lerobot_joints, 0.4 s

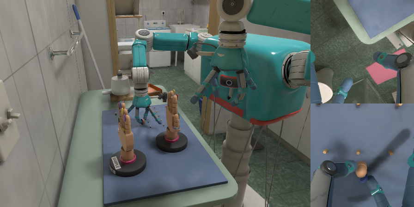R joints 90 47 -94 101 93 -69 36, 453 -155 36, -1 0 -100, 82 57 0, 20, tips 0 -18 123, 93 0 111, 0 16 123, -95 0 110. L joints 109 81 -77 109 -62 100 -35, 399 302 309, 0 0 -100, 2 -100 0, 47, tips 0 30 123, 95 0 110, 0 -30 123, -95 0 110. Torso joints 391. Base. Camera 767 699 526, -37 -83 -41, -91 41 -1
{"right_j1.pos": 90.2, "right_j2.pos": 46.9, "right_j3.pos": -93.8, "right_j4.pos": 100.8, "right_j5.pos": 93.1, "right_j6.pos": -69.3, "right_j7.pos": 35.8, "right_grip.pos": 16, "right_thumb_x.pos": 0.0, "right_thumb_y.pos": -17.6, "right_thumb_z.pos": 123.0, "right_index_x.pos": 93.1, "right_index_y.pos": 0.0, "right_index_z.pos": 111.3, "right_middle_x.pos": 0.0, "right_middle_y.pos": 15.7, "right_middle_z.pos": 122.8, "right_ring_x.pos": -94.6, "right_ring_y.pos": 0.0, "right_ring_z.pos": 110.1, "left_j1.pos": 108.9, "left_j2.pos": 80.5, "left_j3.pos": -77.2, "left_j4.pos": 108.5, "left_j5.pos": -62.1, "left_j6.pos": 100.1, "left_j7.pos": -35.5, "left_grip.pos": 37, "left_thumb_x.pos": 0.0, "left_thumb_y.pos": 30.0, "left_thumb_z.pos": 123.5, "left_index_x.pos": 94.6, "left_index_y.pos": 0.0, "left_index_z.pos": 110.1, "left_middle_x.pos": 0.0, "left_middle_y.pos": -30.1, "left_middle_z.pos": 123.3, "left_ring_x.pos": -94.9, "left_ring_y.pos": 0.0, "left_ring_z.pos": 109.8, "t1.pos": 390.7, "forward.pos": 0.0, "left.pos": 0.0, "turn_left.pos": 0.0}

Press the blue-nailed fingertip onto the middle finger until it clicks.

{"right_j1.pos": 89.8, "right_j2.pos": 46.7, "right_j3.pos": -94.0, "right_j4.pos": 100.6, "right_j5.pos": 92.6, "right_j6.pos": -69.0, "right_j7.pos": 35.8, "right_grip.pos": 0, "right_thumb_x.pos": 0.0, "right_thumb_y.pos": -9.9, "right_thumb_z.pos": 122.0, "right_index_x.pos": 95.8, "right_index_y.pos": 0.0, "right_index_z.pos": 108.0, "right_middle_x.pos": 0.0, "right_middle_y.pos": 7.6, "right_middle_z.pos": 121.5, "right_ring_x.pos": -96.5, "right_ring_y.pos": 0.0, "right_ring_z.pos": 108.3, "left_j1.pos": 108.9, "left_j2.pos": 80.5, "left_j3.pos": -77.2, "left_j4.pos": 108.5, "left_j5.pos": -62.1, "left_j6.pos": 100.0, "left_j7.pos": -35.5, "left_grip.pos": 37, "left_thumb_x.pos": 0.0, "left_thumb_y.pos": 30.1, "left_thumb_z.pos": 123.5, "left_index_x.pos": 96.4, "left_index_y.pos": 0.0, "left_index_z.pos": 108.2, "left_middle_x.pos": 0.0, "left_middle_y.pos": -30.2, "left_middle_z.pos": 123.2, "left_ring_x.pos": -96.1, "left_ring_y.pos": 0.0, "left_ring_z.pos": 109.0, "t1.pos": 390.7, "forward.pos": -0.2, "left.pos": 0.0, "turn_left.pos": 0.0}
